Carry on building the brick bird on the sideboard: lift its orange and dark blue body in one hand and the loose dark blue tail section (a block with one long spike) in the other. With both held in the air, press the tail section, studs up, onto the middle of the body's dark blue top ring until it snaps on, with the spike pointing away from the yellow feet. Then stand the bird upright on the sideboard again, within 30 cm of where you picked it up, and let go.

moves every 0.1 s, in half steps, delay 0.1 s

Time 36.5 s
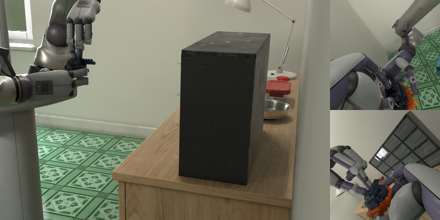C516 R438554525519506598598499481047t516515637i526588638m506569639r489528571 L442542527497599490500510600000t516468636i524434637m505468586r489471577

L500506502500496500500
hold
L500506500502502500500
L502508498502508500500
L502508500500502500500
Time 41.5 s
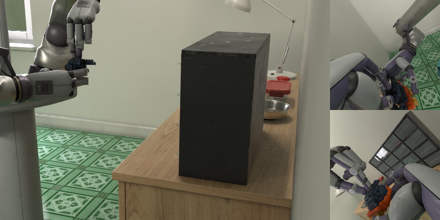C516 R438554525519506598598499481047t517515637i526588638m505568639r489528571 L442542527497599490498510599000t516464635i524437637m505468579r489472571

L500518498
L500520498
L500522500
hold
Rm500483492
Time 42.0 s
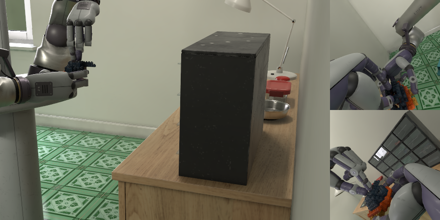C516 R438555524519507598598500481047t516515637i526588638m505569639r489528571 L442543527497599490498510599000t517464635i524437637m505468579r489472571

hold
hold
L502510500
L502502502
Rm500481490 L500496502
L500494502
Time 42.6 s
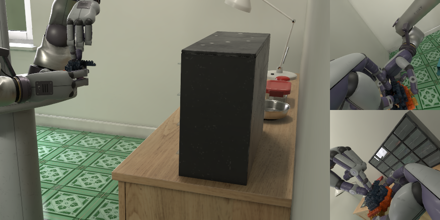C516 R438554525519506598598500481047t516515637i526588638m505569639r489528571 L442543527497599490498510600000t517464635i524437637m505468579r489472571

hold
hold
hold
L500498500t501498500i500503499m500500501r500501500
L500496500t500514502i501486502m500499508r500500507
Lt500527502i503467502m500496513r500499513
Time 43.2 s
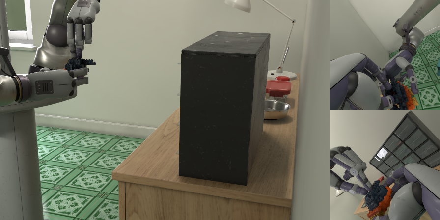C516 R438554525519506598598499481047t517515637i526588638m505568638r489528571 L442542528497599490498510600000t517464636i524437637m505468580r489472571

Lt500535501i504463501m500495513r500499513
Li503474499m500496510r500497510
L500502500502502500500m500498507
L498502500t500505499
L498504500r500500501
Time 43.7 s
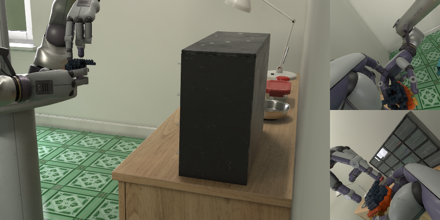C516 R438554525519506598598499481047t517515637i526588638m506568638r489528571 L442542528497600491499509600052t517500637i527398638m506463596r489469587

L498502500500502500500
L498502500
L498502500500502500500
L498502500
L498502500500502498500
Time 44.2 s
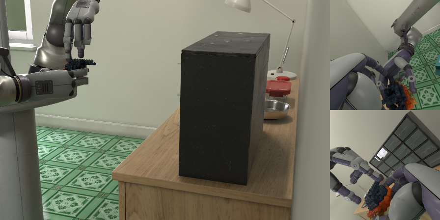C516 R438554525519506598598499481047t517515637i526588638m505568638r489528571 L441542528497600491500509600054t517501637i527397638m505463598r489469588

L498502500
L498502502
L498504502502502500500
L496504501
hold
